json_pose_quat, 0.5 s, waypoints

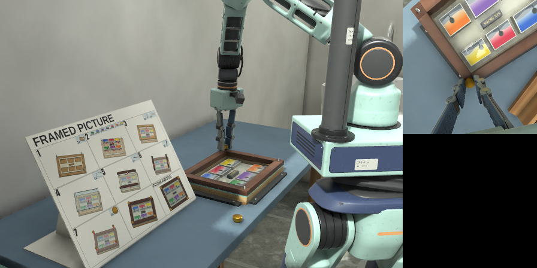R 431 268 65, 0 0 -100, -55 83 0, 22. Base. Camera -940 536 516, 95 -13 -29, -13 -99 2
{"arm": {"position": [0.431, 0.268, 0.065], "rotation": [0.002, -0.288, 0.958, 0.002], "gripper": 0.022}, "base": [0.000, 0.000, 0.000]}

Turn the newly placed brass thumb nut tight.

{"arm": {"position": [0.432, 0.268, 0.065], "rotation": [0.002, -0.285, 0.958, 0.001], "gripper": 0.012}}
